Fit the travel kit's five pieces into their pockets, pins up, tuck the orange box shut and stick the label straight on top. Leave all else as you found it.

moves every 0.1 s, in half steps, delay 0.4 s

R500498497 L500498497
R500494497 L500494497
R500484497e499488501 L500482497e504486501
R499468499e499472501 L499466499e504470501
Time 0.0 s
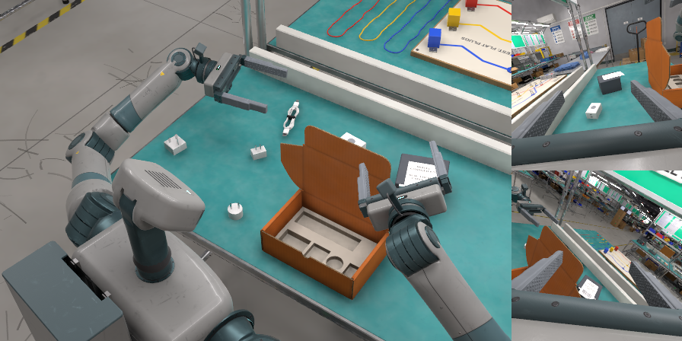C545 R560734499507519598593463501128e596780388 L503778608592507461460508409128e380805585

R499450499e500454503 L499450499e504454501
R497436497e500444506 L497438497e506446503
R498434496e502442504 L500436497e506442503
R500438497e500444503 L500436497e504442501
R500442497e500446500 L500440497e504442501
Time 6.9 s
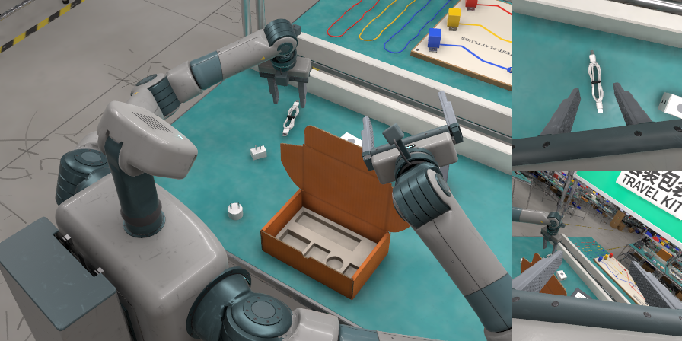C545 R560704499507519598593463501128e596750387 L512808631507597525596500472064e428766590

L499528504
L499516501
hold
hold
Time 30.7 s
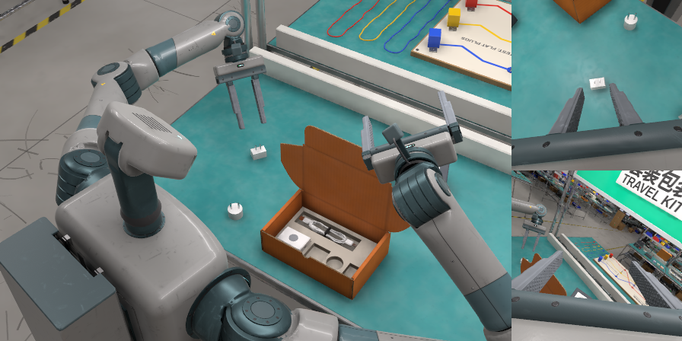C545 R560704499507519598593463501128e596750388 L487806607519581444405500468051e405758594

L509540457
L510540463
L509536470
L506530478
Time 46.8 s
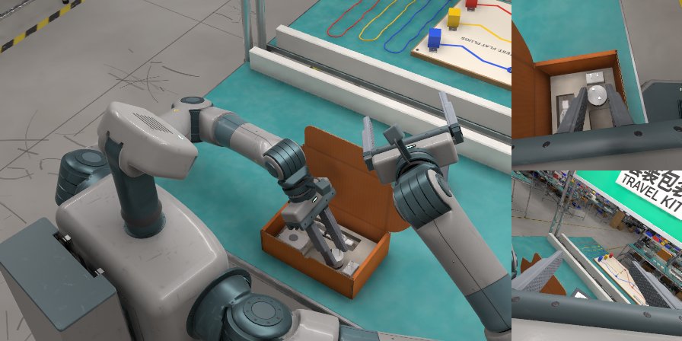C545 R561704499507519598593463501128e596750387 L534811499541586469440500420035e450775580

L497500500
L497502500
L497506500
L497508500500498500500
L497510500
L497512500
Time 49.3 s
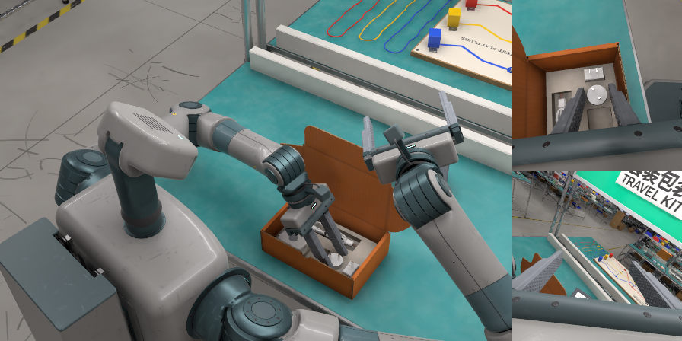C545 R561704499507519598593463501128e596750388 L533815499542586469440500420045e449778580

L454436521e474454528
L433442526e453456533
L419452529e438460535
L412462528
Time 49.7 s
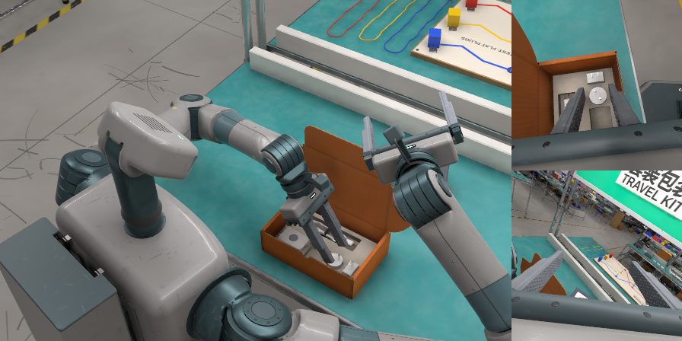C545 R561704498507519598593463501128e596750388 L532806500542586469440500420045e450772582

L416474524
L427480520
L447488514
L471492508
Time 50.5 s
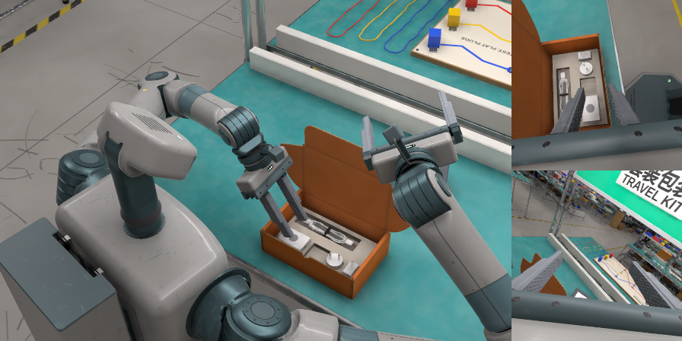C545 R560704499507519598593463501128e596750388 L510795508542585469441500420045e431763591

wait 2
B496493505
B490480514
B484465523
B479455530
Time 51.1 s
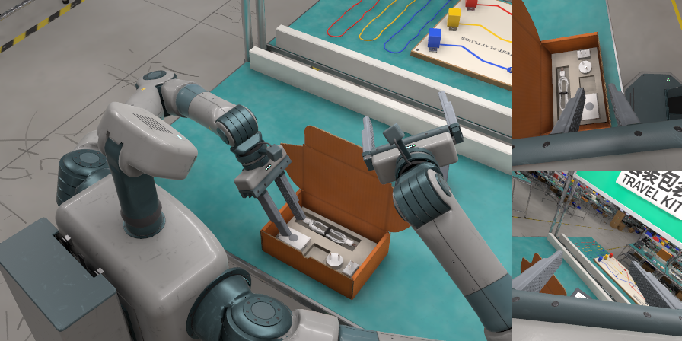C545 R561704499507519598593463501128e596750388 L510794508542586469440500420045e431763591

B475448535
L500500497 B474445537
B476448535
B480456530
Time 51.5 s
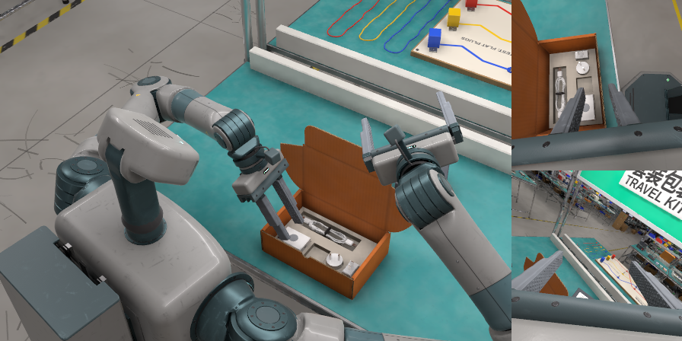C545 R560704495502519598593463505128e603750384 L509794502543585471444500417045e426763577

B484467523
B490480514
hold
hold
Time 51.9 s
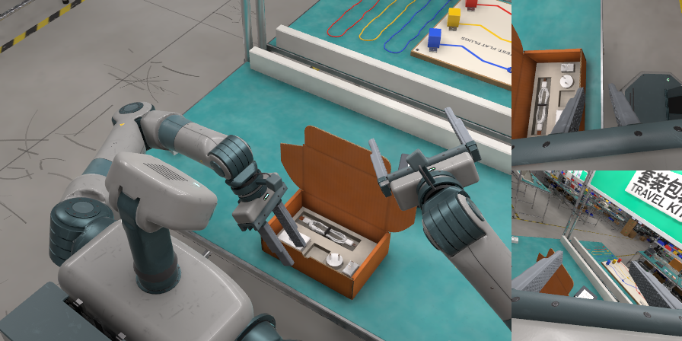C545 R562704483492519598592463514128e614750379 L510794485546586476453500412045e419763553

hold
hold
hold
hold
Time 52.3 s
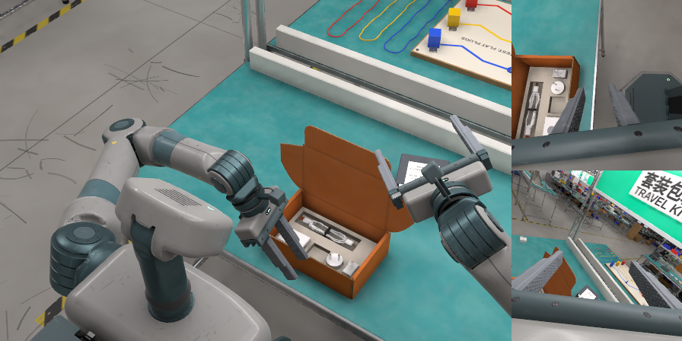C545 R562704480489519598591463517128e617750378 L511795480546586478456500410045e417763547

hold
hold
L485500519500496500525
L471502537499490498500
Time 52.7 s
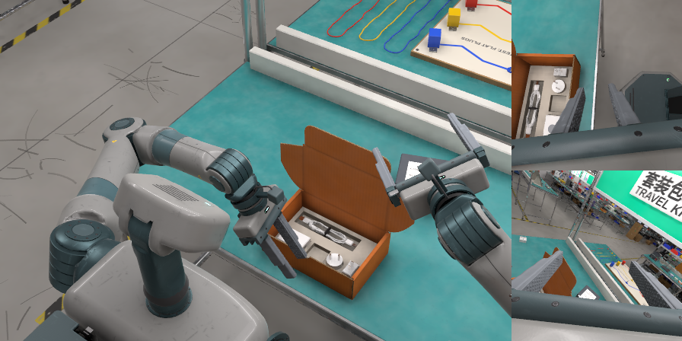C545 R562704480489519598591463517128e617750377 L510795480546586477456500410045e418763548

L453504563500482497500
L440506580499476496500
L430508596499474496500
L426510604499472496500
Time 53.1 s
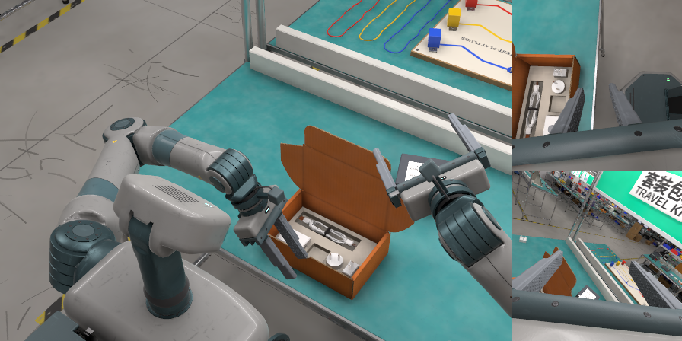C545 R562704480489519598591464517128e617750378 L510795482547586478457500410070e414763548

L422510609499470496500e344470463
L422510609499470496500
L421508610500470497500
L422508609500470497500
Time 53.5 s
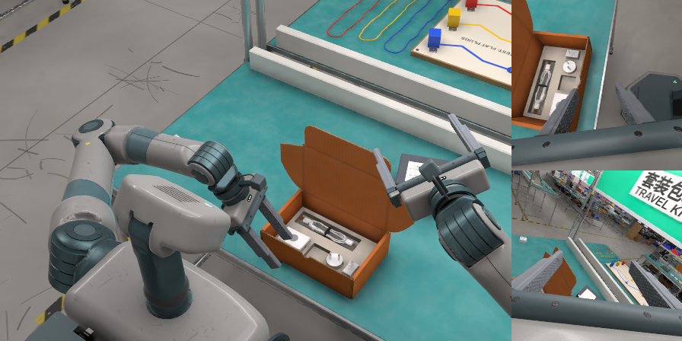C545 R562704480489519598591463518128e617750377 L500796496551584484470500405070e390762545

L422508609500470497500
L422510612499470496500
L421510610501470494500
L421510610502468496500
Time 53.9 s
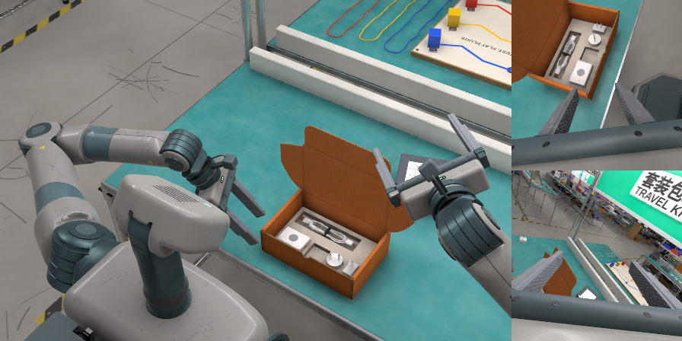C545 R562704480489519598591463518128e617750377 L487798515555583493487500401070e365755537

L421508610502468496500
L421508610502468496500
L421508610502470496500
L421508610502470496500
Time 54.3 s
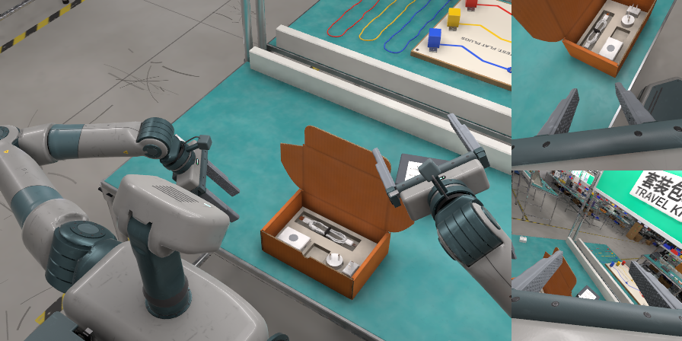C545 R562704480489519598591463518128e617750378 L473800535558582502505500400070e348748527

L421508610500470497500
L419508612502470496500
L419508609503470498500
L418508610503468498500
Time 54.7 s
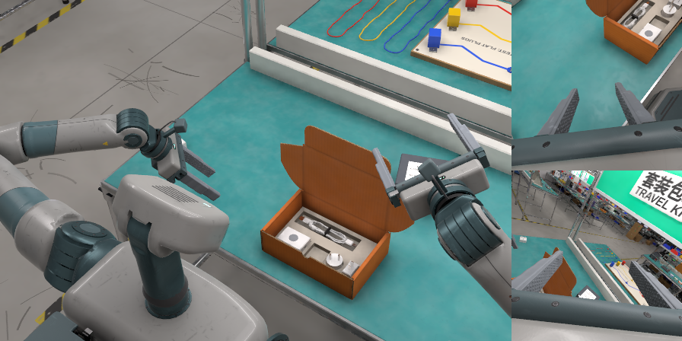C545 R562704480489519598591463517128e617750378 L460802554558580513523500403070e338741519

L419508609503468498500
L419508609503468498500
L423508604503470498500
L428508597503472498500
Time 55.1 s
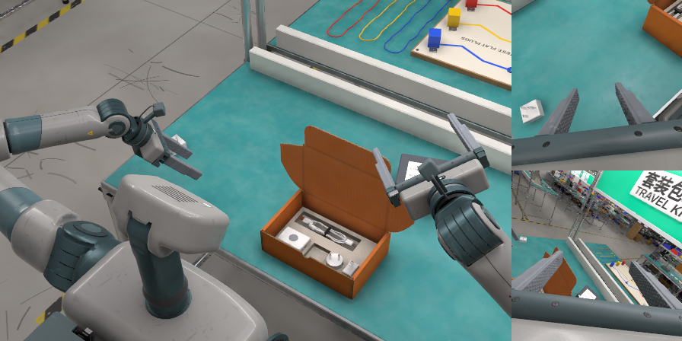C545 R562704481489519598591463517128e617750378 L446803573557579524539499408070e334737515

L437506583503478498500
L451504565503482498500
L469500539
hold
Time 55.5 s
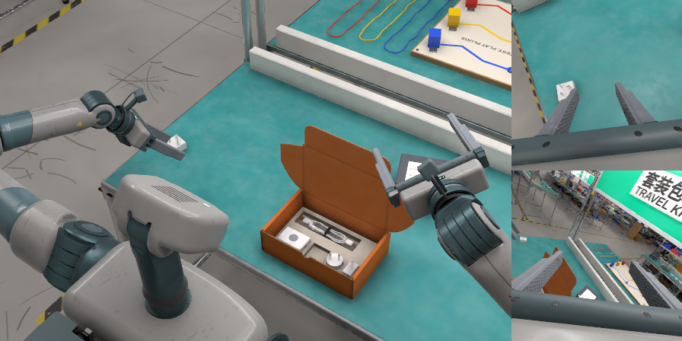C545 R562704481489519598591463517128e617750378 L433805592553578535556499417070e334736514

L495496504501498502500
hold
hold
L512508506
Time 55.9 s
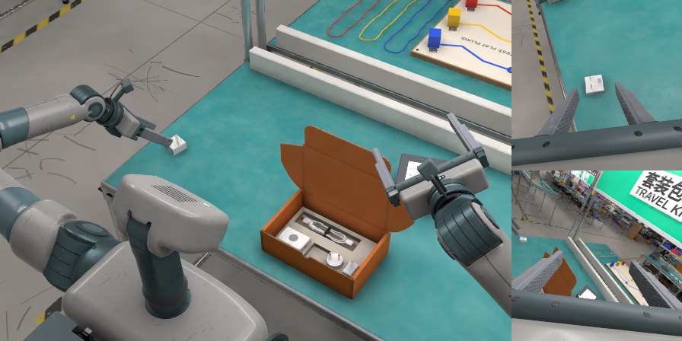C545 R562704481489519598591463517128e617750378 L425806603550576540563499422070e334737514

L522522516
L533536527500498500500
L537546532e538542537
L535548529
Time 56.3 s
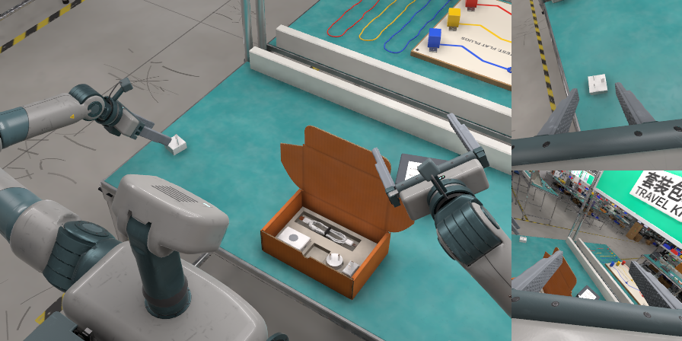C545 R562704481489519598591463517128e617750378 L424806603550577541564500423070e334737515

L530544523
L520536513
L512526506
L503514500
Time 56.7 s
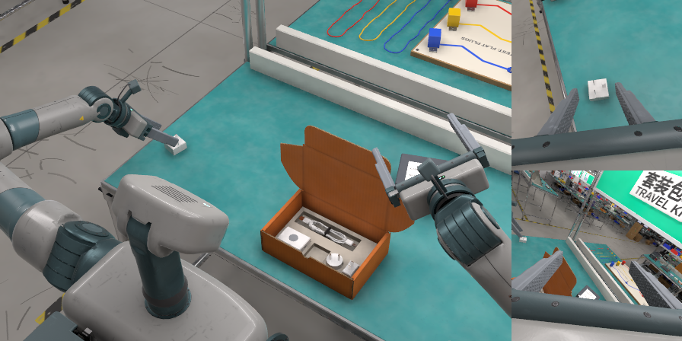C545 R562704481489519598591463517128e617750378 L430813608549577541564500423070e340744520

hold
hold
hold
hold
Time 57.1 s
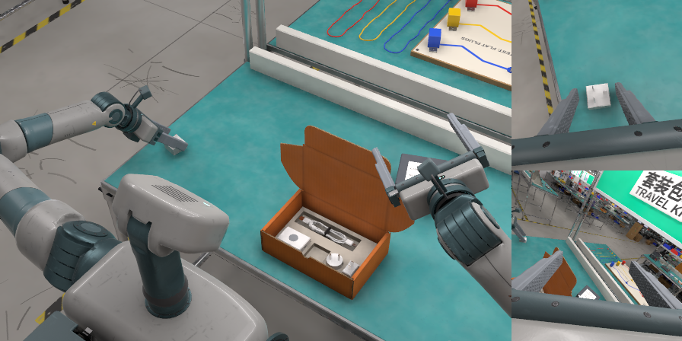C545 R562704481489519598591463517128e617750378 L433819611549577541564500423070e343748523

hold
L502496499
L503496498
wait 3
L500496497500500500462
hold
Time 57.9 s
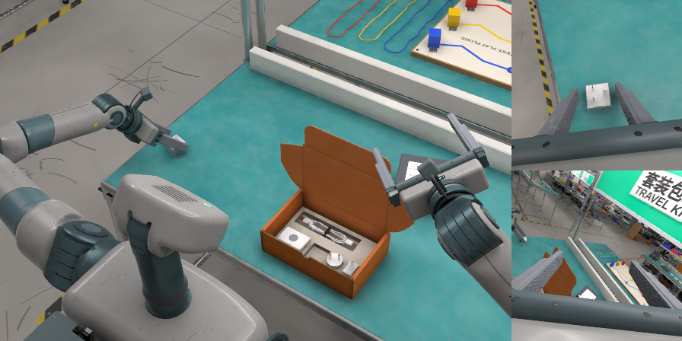C545 R562704481489519598591463517128e617750378 L433820611549577541564500423070e343748523

hold
hold
L500496497
L500482497
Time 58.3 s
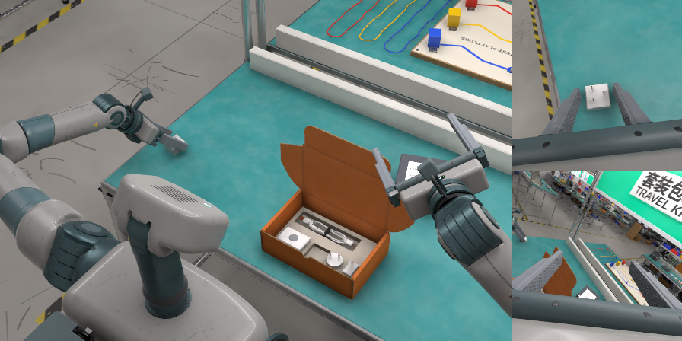C545 R562704481489519598591463517128e617750378 L434820611549577541564500423043e343748523

L505464494500502500500
L515448484500506500500
L529442468500512500500
L547446447500520500500
L566454428502528499500
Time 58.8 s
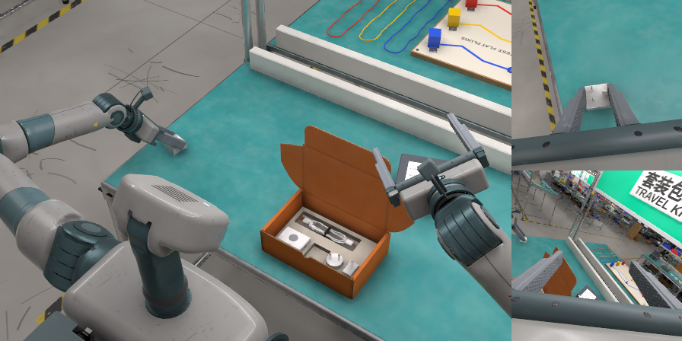C545 R562704481489519598591463517128e617750378 L434818611549577541564500423043e343747523

L582464410500536500500
L592472400500540500500
L599474395499542498500
L599476392499542498500
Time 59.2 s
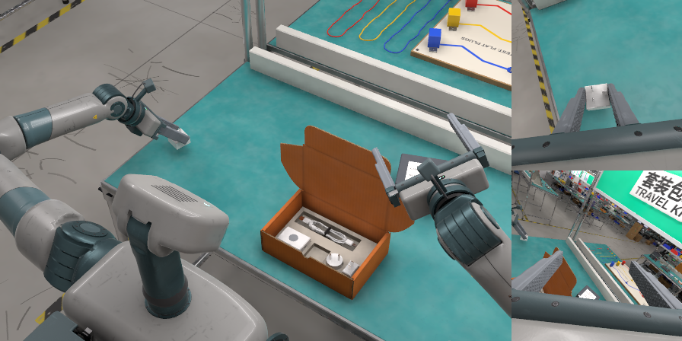C545 R562704481489519598591463517128e617750378 L441809603553577536556500417043e342745522

L597476393499542498500
L596476392500540500500e540518530
L596476392500538500500e545518533
L595478393500538500500
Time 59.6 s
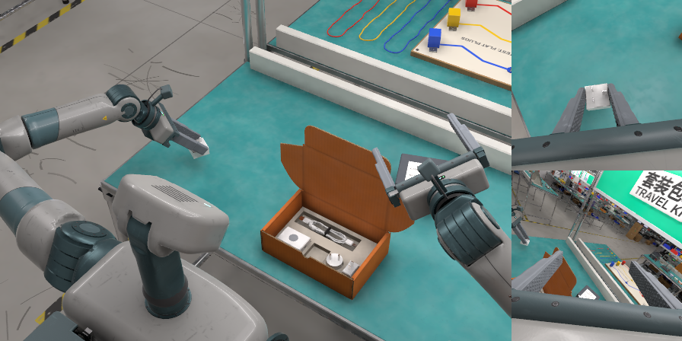C545 R562704481489519598591463517128e617750378 L457805586560577523535500406043e345747525

L595480393499538498500
L595478393499538498500
L595478393499536498500
L593478391500536500500
